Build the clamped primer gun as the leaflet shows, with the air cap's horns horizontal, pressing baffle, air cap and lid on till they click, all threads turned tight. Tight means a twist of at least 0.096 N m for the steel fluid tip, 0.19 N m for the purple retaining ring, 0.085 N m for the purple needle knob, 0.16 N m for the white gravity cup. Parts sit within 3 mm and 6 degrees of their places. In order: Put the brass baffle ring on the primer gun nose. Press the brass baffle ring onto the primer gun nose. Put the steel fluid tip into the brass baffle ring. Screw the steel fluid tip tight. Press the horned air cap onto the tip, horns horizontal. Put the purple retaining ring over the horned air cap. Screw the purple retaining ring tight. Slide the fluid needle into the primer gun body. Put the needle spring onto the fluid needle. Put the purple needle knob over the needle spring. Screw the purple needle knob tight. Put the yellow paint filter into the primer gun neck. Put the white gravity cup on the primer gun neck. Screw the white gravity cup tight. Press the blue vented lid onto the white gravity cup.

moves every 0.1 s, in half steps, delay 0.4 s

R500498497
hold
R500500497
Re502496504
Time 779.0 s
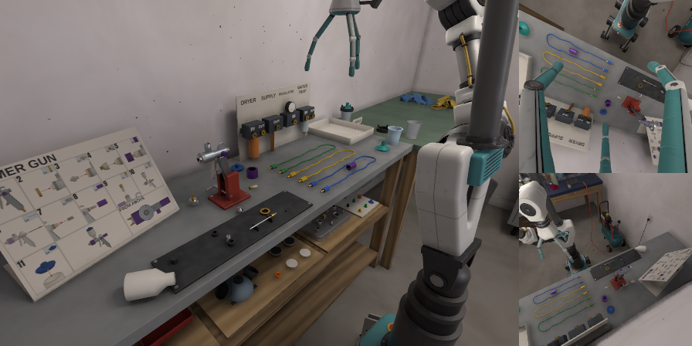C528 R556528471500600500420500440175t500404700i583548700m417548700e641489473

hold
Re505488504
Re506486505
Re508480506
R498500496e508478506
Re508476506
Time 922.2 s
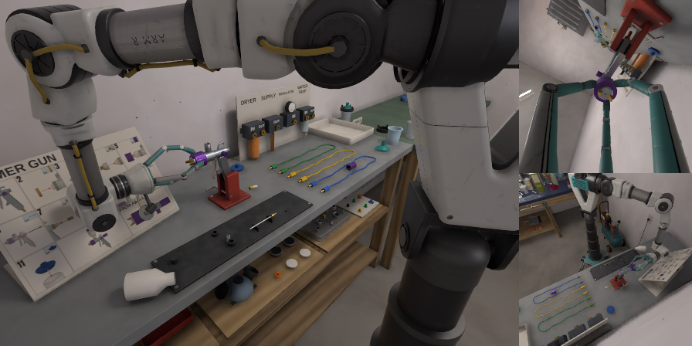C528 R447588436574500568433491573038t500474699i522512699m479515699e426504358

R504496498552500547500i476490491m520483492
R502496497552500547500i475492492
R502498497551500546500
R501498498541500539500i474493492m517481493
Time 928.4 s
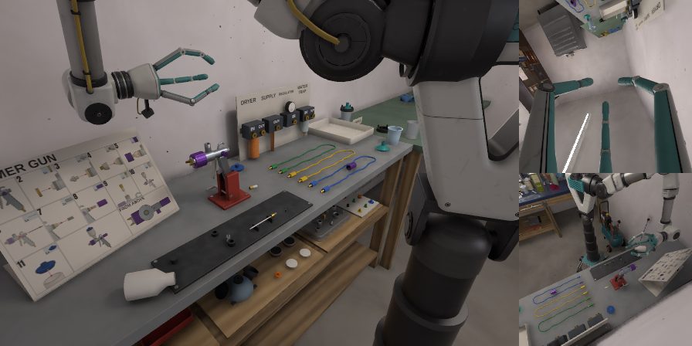C528 R469527447583500556463426556056t500466700i530517699m471517699e449450370

B465520420
B465521418
B464521417
B464521417
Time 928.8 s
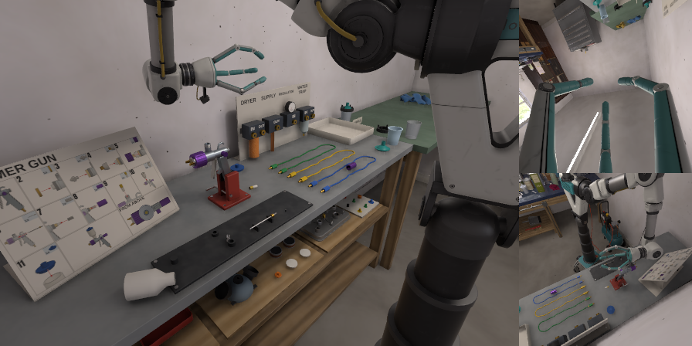C528 R506527477593500537475426562056t500466700i530517699m471517699e470450405

B465520418
B466520420
B467519424
B469518429
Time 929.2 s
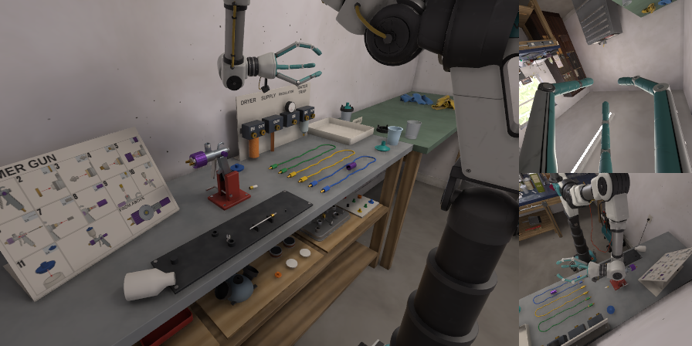C528 R557527500599500513491426566056t500466700i530517699m471517699e504450439

B472516434
B474515440
B477513448
B481510456
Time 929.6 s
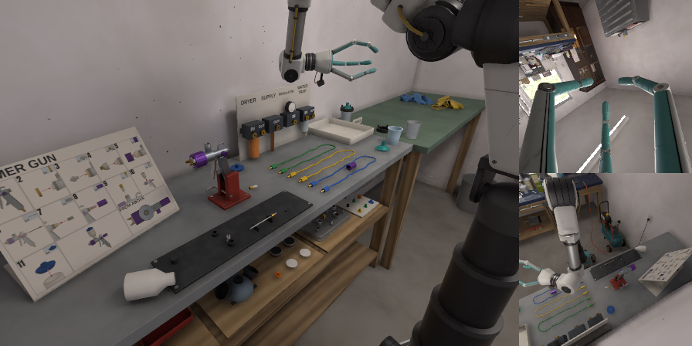C528 R608527510600500490506426567056t500466700i530517699m471517699e542450462

B485508464
B489506473
B492504483
hold
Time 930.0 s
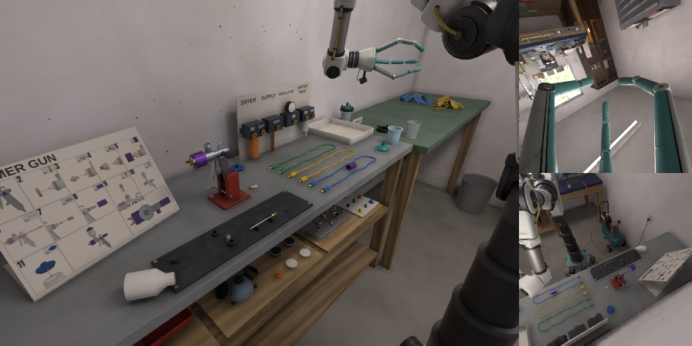C528 R644527509597500475517426565056t500466700i530517699m471517699e571450473

hold
hold
hold
hold
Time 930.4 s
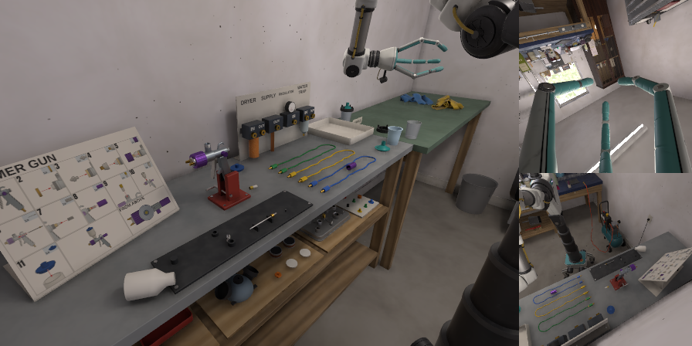C528 R657527508595500469521426564056t500466700i530517699m471517699e582451476

hold
hold
hold
hold
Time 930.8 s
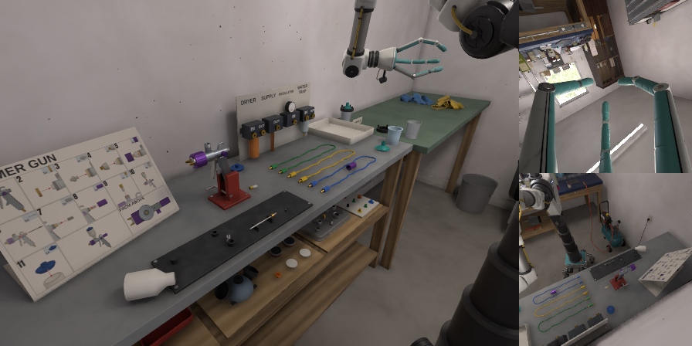C528 R656527508595500470520426564056t500466700i530517699m471517699e582451476

R481508486489498512500
R457520470474496525500
R427534455457494540500
R406544442445494553500
R391554435436494562500
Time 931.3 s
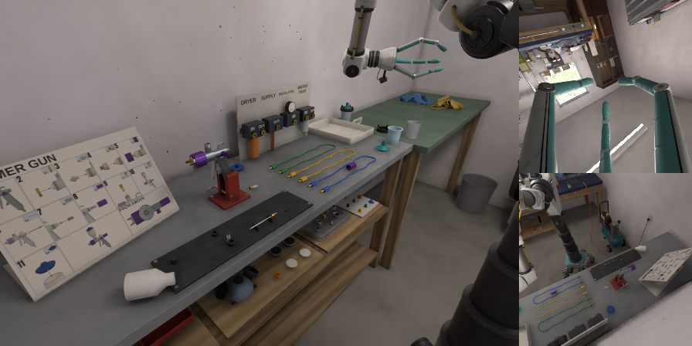C528 R656527508595500470520426564056t500466700i530517699m471517699e582450476

R382560431429492567500
R379562428427490570500
R375562426426488572500
R375564426429482571500e566522535
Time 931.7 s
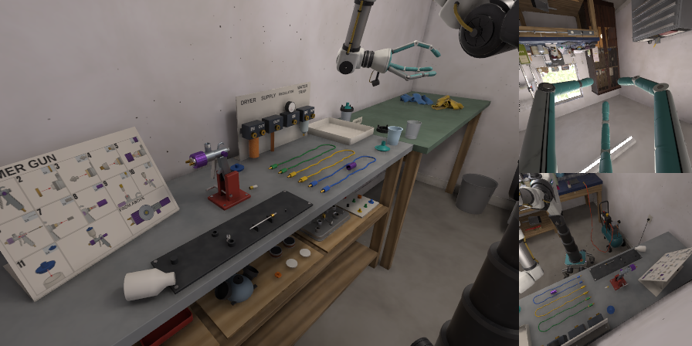C528 R644534501595514471532449580056t500466700i530517699m471517699e587444473

R374564425432474574500
R375564426436466575500
R377564424441460575500
R377564424444458578500
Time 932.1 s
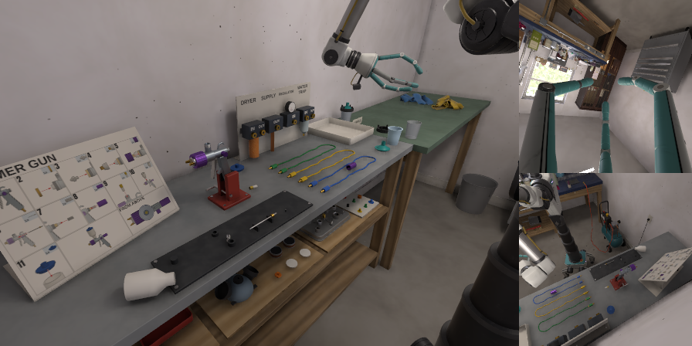C528 R624546490587536467536499593056t500466700i530517699m471517699e598442476

R377564424445456576500
R378566426448452576500
R378566426452446574500
R378566423459440574500
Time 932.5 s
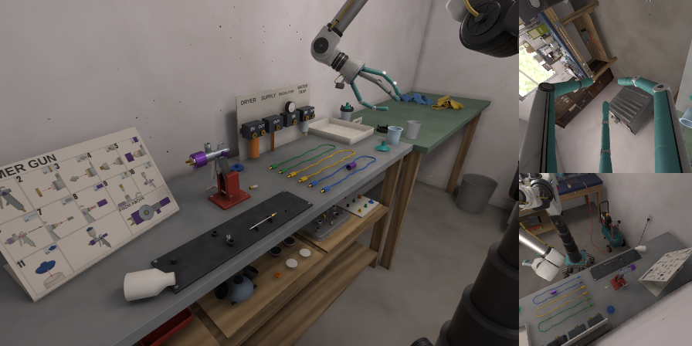C528 R603558478575557465509542590056t500466700i530517699m471517699e607447481

R376566422466436575500
R379566421472434574500
R379566421476432575500
R379568421477430573500
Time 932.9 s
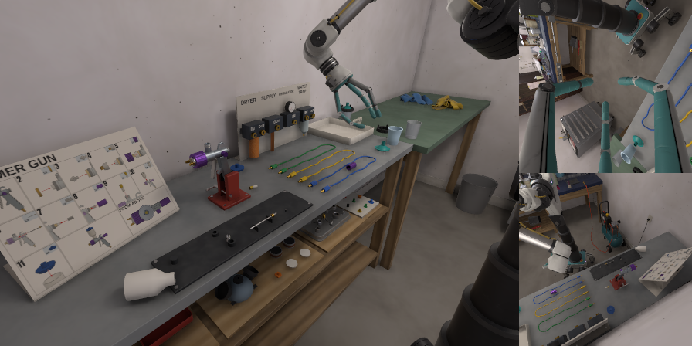C528 R582571466557574464464561571056t500466700i530517699m471517699e610457487

R379568424480428573500
R379570424487424570500
R381570422495422569500
R380570420504420568500
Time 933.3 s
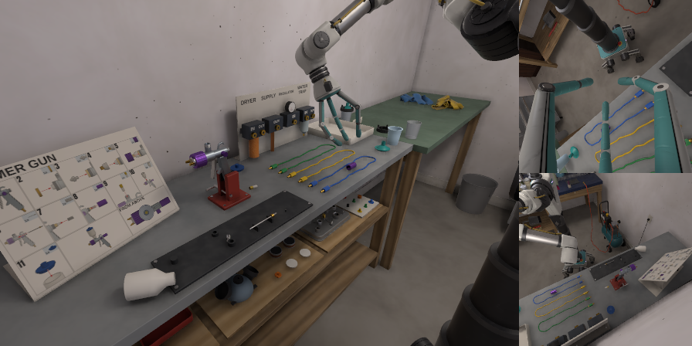C528 R561583454537588469421547539056t500466700i530517699m471517699e608467491

R380570420508420566500
R386568422512422564500
R391564428513428560500
R407558435512434554500
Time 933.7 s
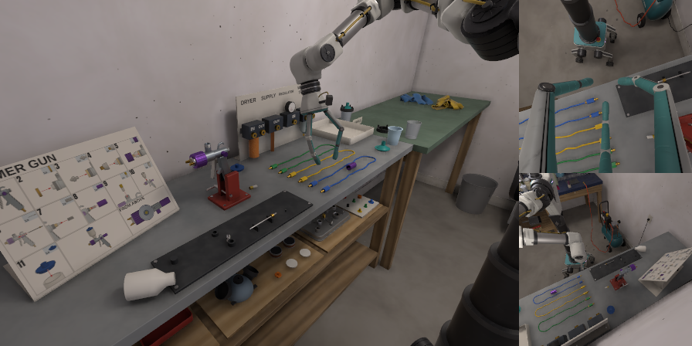C528 R540595443514595473401514497056t500466700i530517699m471517699e600478494

R419552444509444547500
R441550458508460533500
R460548470506476522500
R478534483503488512500
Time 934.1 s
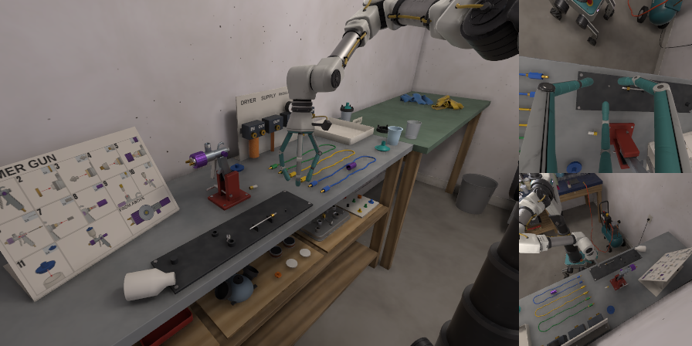C528 R519606431491597479412483456056t500466700i530517699m470517699e590493494

R492518491
hold
hold
hold
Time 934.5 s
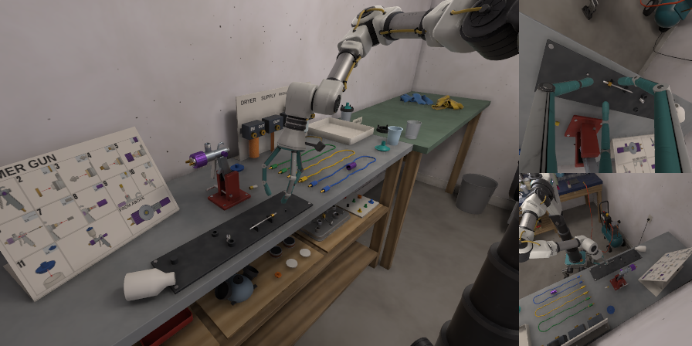C528 R509614424479595479428470437056t500466700i530517699m471517699e585503492

hold
hold
hold
R504498501
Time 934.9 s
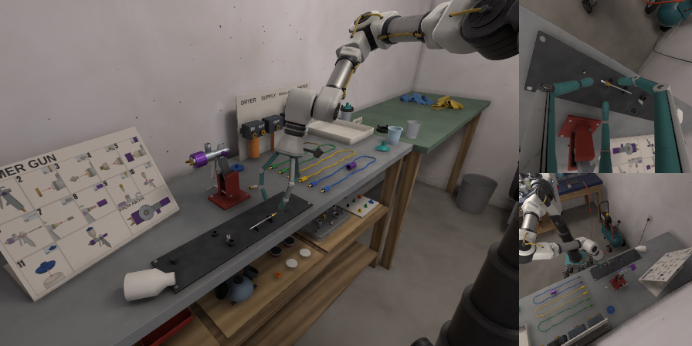C528 R508616424477595479430469436056t500466700i530517699m471517699e585503492

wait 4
R502504497t500506500i495497500m505497500
R501510496t500512500i490495500m509494500
R498518493t500511500i490494500m510494500
R496524492t500506498i493496498m507496498
R496526492t500502500i499499500m501500500
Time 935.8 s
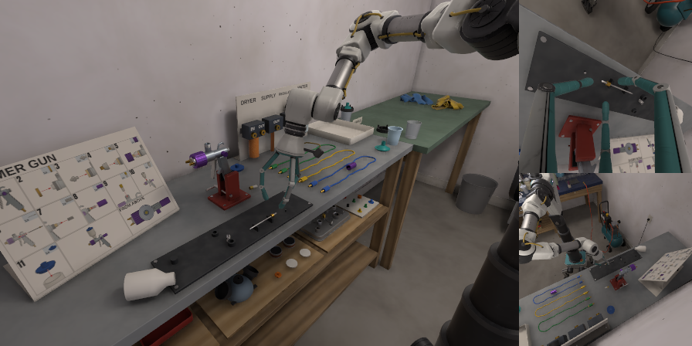C528 R508616424477595479430469436056t500466700i530517699m471517699e585503492

R496526492t500504499i496498499m504498499
R496524492t500511498i487493497m512493497
R496522492t500502500i498499500m502499500
R498520493t500496501i503502501m497502501
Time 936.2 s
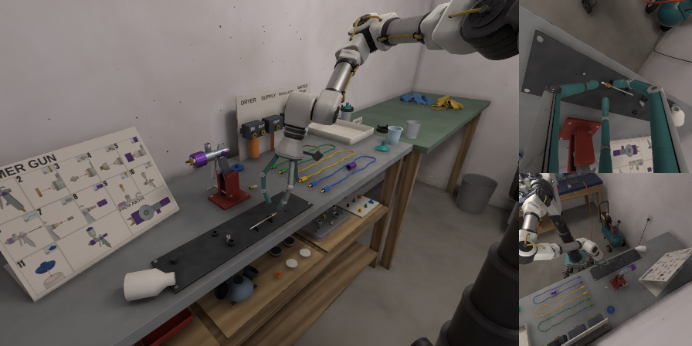C528 R507619423477595479430469436031t500478699i519511698m481511698e584507492

R498518493
R498514496m496502501
R499512494
hold
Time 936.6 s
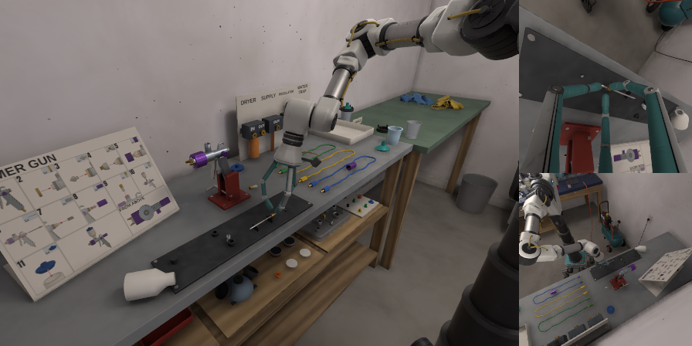C528 R506624422477595479430469436018t500484698i513508698m487508698e582510491

hold
R503500500
hold
hold
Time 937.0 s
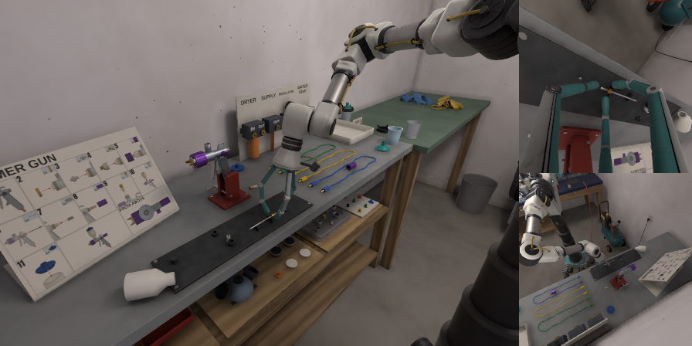C528 R505626422477595479430469436030t500479699i518511699m481511699e582513490

Ri495497502m505497502
hold
Ri494497501m506497501
Ri492495499m508495499
Ri492495499m509495499
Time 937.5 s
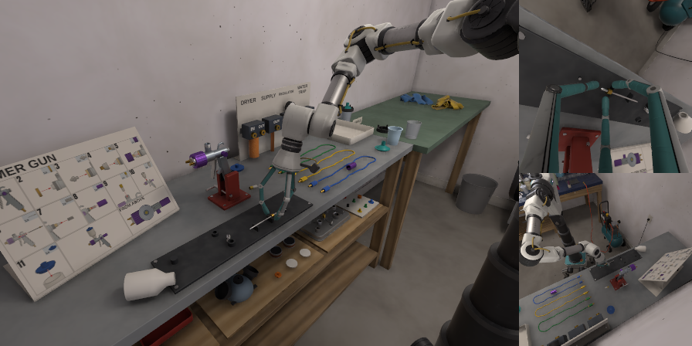C528 R505627422477595479430469436029t500479699i518511699m482511700e582513490

Rm507496499
Ri490496498m510496497
Ri488496497m513496496
Ri486497495m515496495
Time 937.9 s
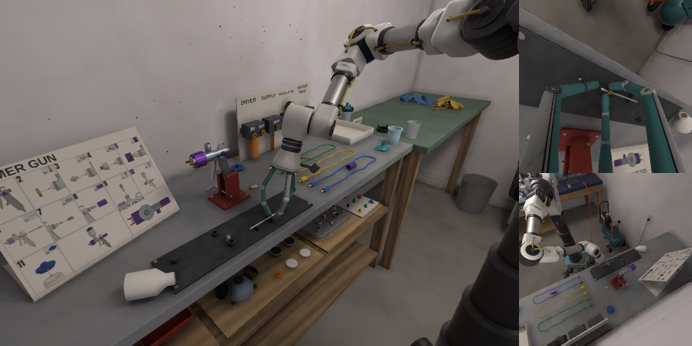C528 R505627422477595479430469436017t500479699i511505701m489505701e582513490

Ri485498495m516498495
Ri483500495m517500495
Ri483502495m517501495
hold
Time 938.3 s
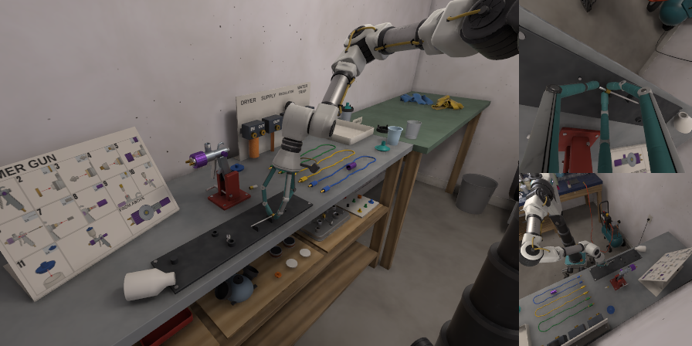C528 R505627422477595479430469436015t500479699i510503701m490503701e582513490

hold
R502490497
R502482497
R502474497
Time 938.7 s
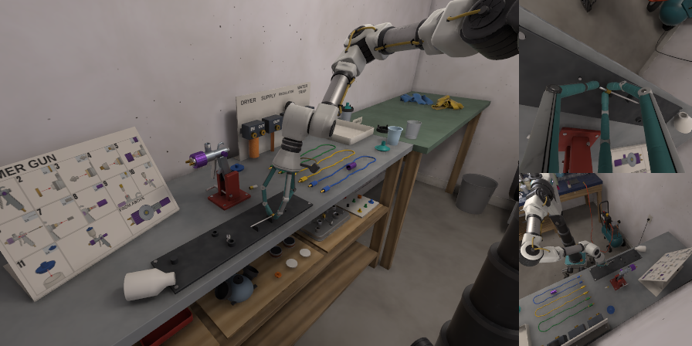C528 R505627422477595479430469436016t500479699i509505701m490505701e582513490

R501468498
R501466498
R502468497
R504474498
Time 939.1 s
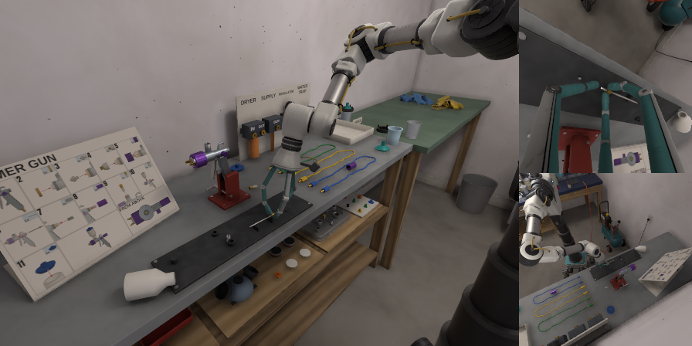C528 R505625422477595479430469436016t500479699i509506701m490506701e582512490

R503482500
hold
hold
R502496497
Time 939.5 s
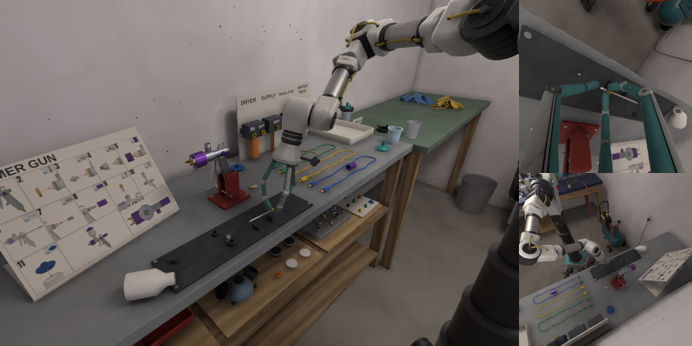C528 R505620422477595479430469436016t500479699i509506701m490506701e583509491

hold
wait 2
R499484522497500498500
R492470547496500495500
R481450581493500492500
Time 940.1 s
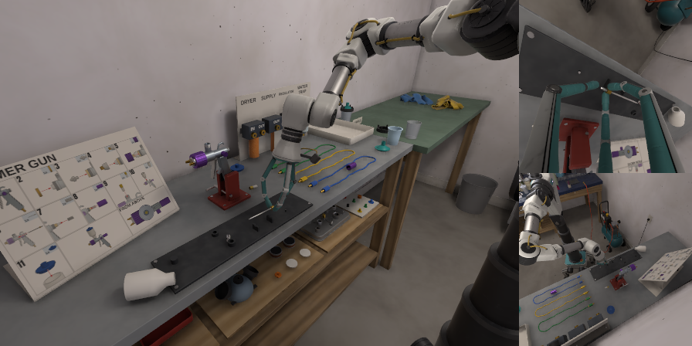C528 R505619422477595479430469436016t500479699i509506701m490506701e583508491

R477438603491498488500
R472428620490498487500
R470420630488498486500
R470416633488498486500
R470414633488498486500
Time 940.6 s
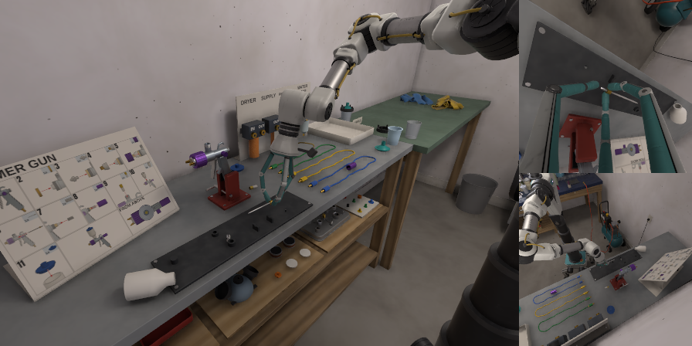C528 R504615430480595477429470437016t500479699i509506701m490506701e586501493

R471418628488498486500
R474422621488498486500
R477432608490498487500
R480440593493498490500
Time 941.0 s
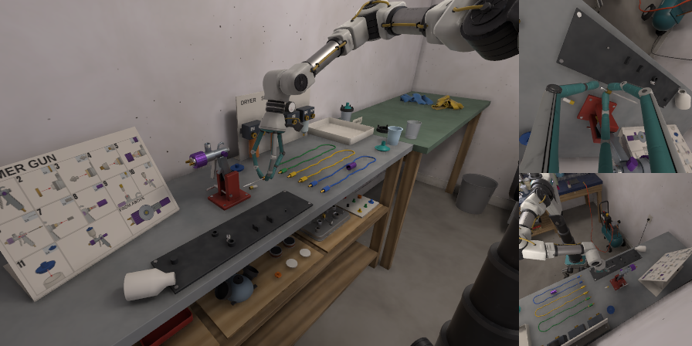C528 R498603451487595472427472438016t500479699i509506701m490506701e589494493

R481456561495498494500
R482470531496498495500
R486484509
R489490502
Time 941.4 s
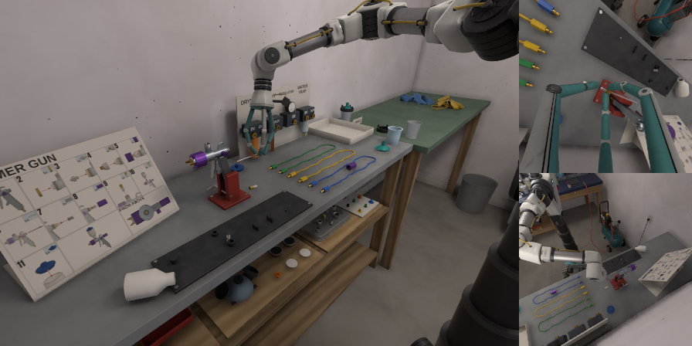C528 R494591470495594465426473439016t500479699i509506701m490506701e587497493

hold
R500494500
hold
hold
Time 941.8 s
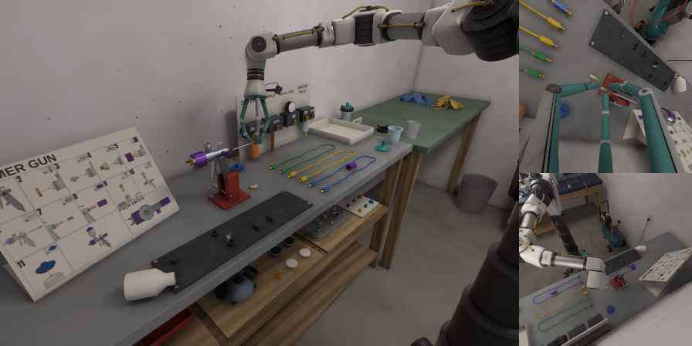C528 R491587476498593463425474439016t500479699i509506701m490506701e583501492

hold
hold
hold
R502496497
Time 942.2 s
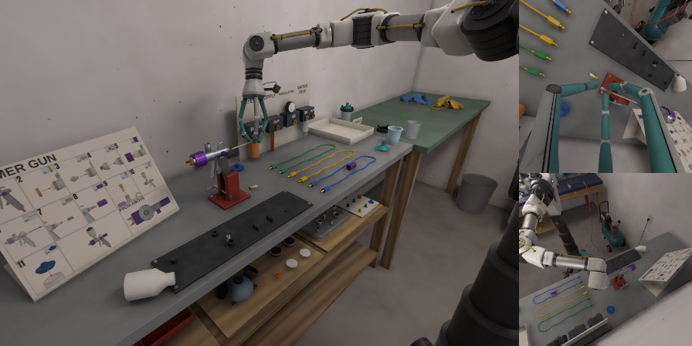C528 R490587476498593463425474439016t500479699i509506701m490506701e583501492

R501496496
R498496493
R496496492
R494496491
R493496490
R493496490
R493496490
R493496490
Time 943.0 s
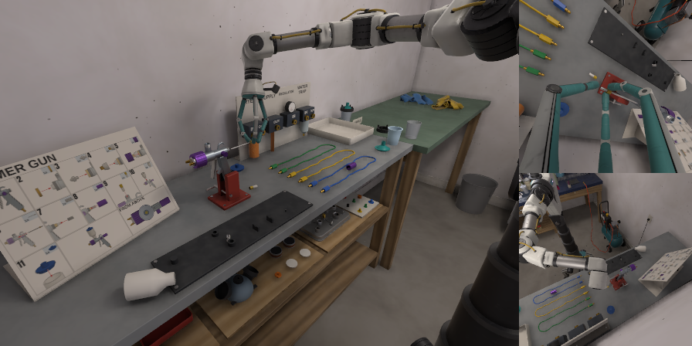C528 R489587475498593463425474439016t500479699i509506701m490506701e582502491

R493496490
R494498488
R494498488
R493496490
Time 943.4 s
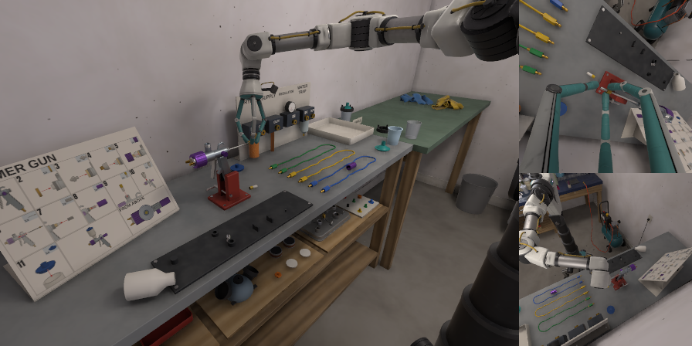C528 R488586474498593463425474439016t500479699i509506701m490506701e581504491

R494496491
R494496491
R494496491
R496496492
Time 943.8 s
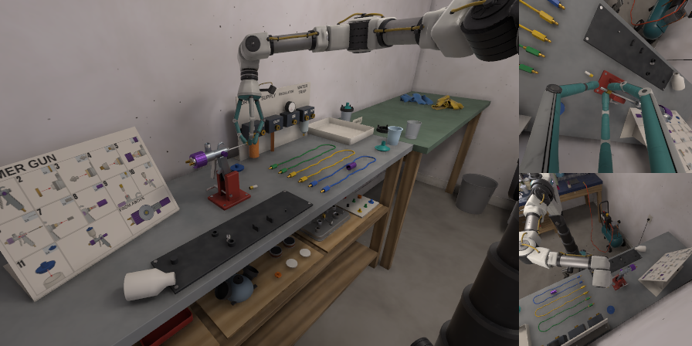C528 R486587472498593463425474439016t500479699i509506701m490506701e580505490

hold
hold
hold
R496496489
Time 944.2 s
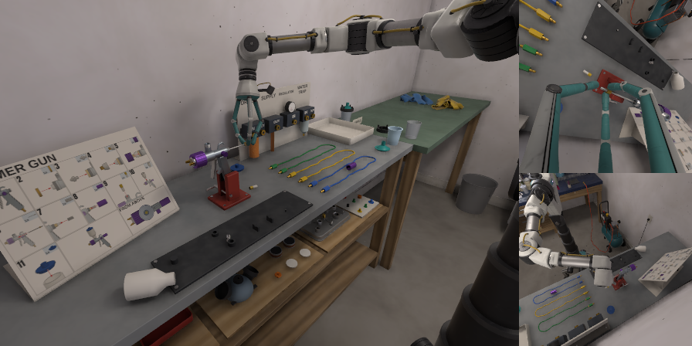C528 R485587471498593463425474439016t500479699i509506701m490506701e578507489

R486496482e480510490
R476496472e472520484
R468496466
R463498460
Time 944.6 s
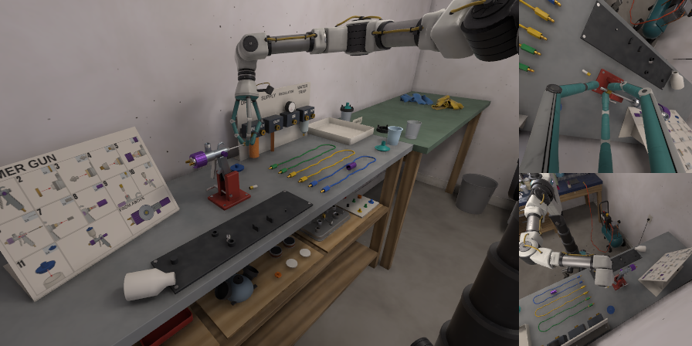C528 R484586471498593463425474439016t500479699i509506701m490506701e578507489

R459498459
R462498461
R468496466
R478496473500500503500
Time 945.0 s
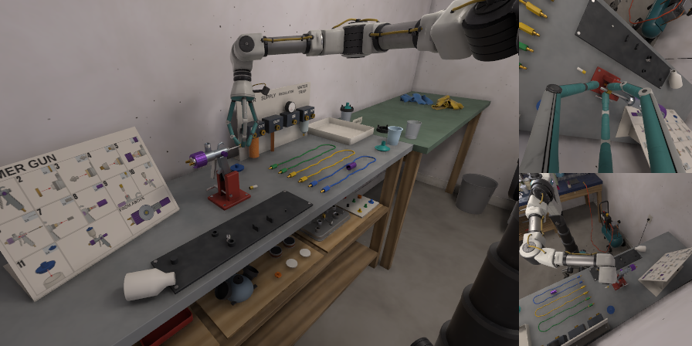C528 R479586466498593463425474439016t500479699i509506701m490506701e574510487

R484496481
R489496484
R493496490
R496496492
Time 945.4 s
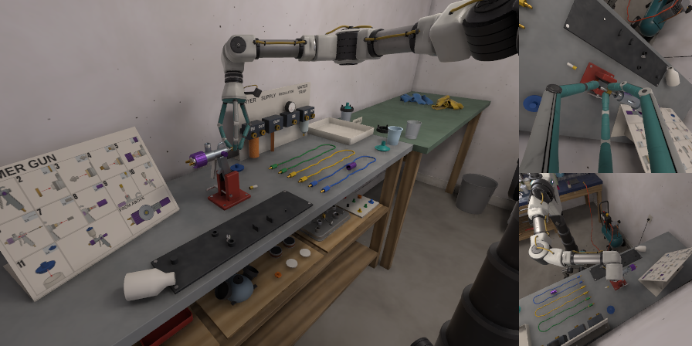C528 R473587461498593463425474439016t500479699i509506701m490506701e568514483

hold
hold
Ri488499496m512499496
Ri496500499m504500499
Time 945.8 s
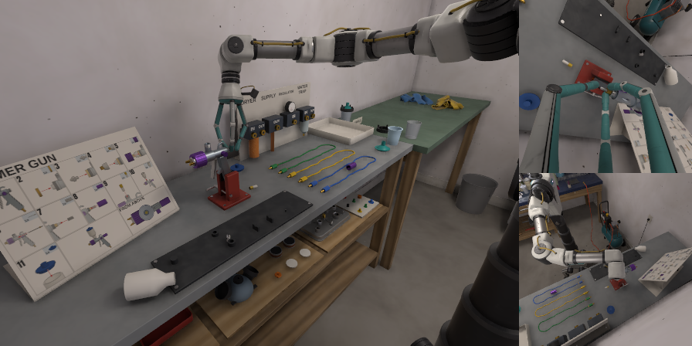C528 R471587459497593463426474438016t500479699i509506701m490505701e567515482

Ri500501500m500501500
Rt500498500i501502500m499502500
Rt500497500i501502500m498502500
Rt500497500i502503500m498503500
Rt500496500i505504500m495504500
Rt500498500i509507499m492507499
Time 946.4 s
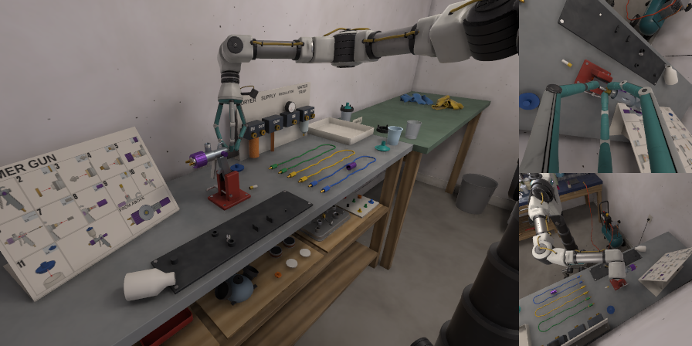C528 R471586459497593463426474439018t500478699i511505701m489505701e566515482

Rt500500501i507506498m493505498
Rt500503500i503502499m497502499
Rt500504500i499499500m501500500
Rt500504500m502499500
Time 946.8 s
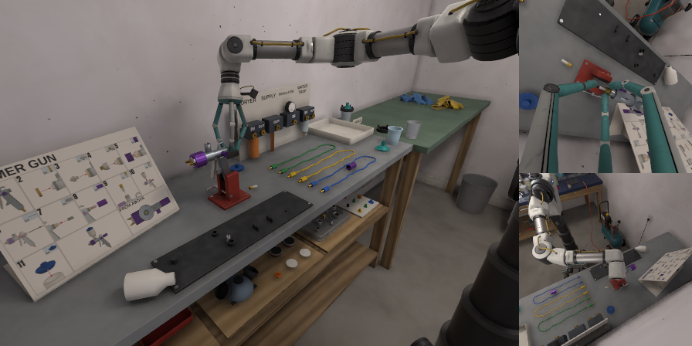C528 R471586459497593463426473439029t500474699i516509701m484509701e566515482

Rt500503500i499499500
hold
hold
R508474509500498500500
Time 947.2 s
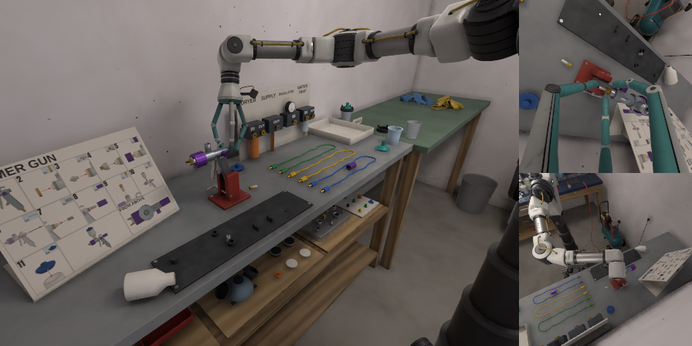C528 R471586459497593463426473439031t500478700i519511700m481511700e566515482

R519452512500496500500
R540440487504486505500
R566442449508472509500
R588450413513460512500
R591456389515452514500
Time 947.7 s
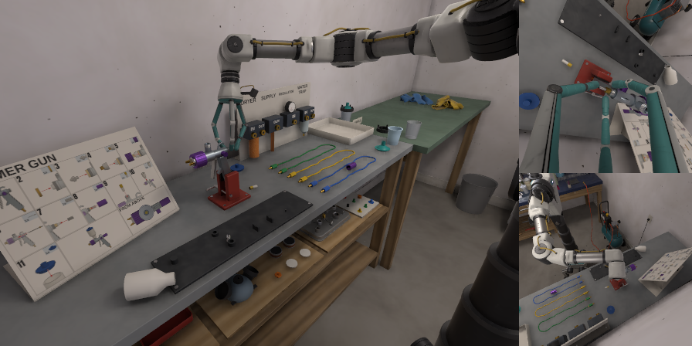C528 R472584460498593463426474438029t500479700i518510700m482511700e567514482

R559466372516446515500
R512474364516440515500
R456484366518440513500
R415490373516442512500e376580412
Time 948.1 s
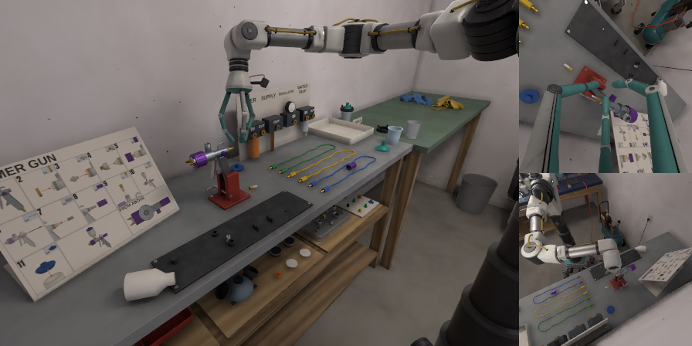C528 R483576450498595469440474424029t500479700i518510700m482511700e576507488

R392494381514446511500e362572388
R390502384516446509500e367552377
R412528388517442510500e388544383
R441560393520438510500
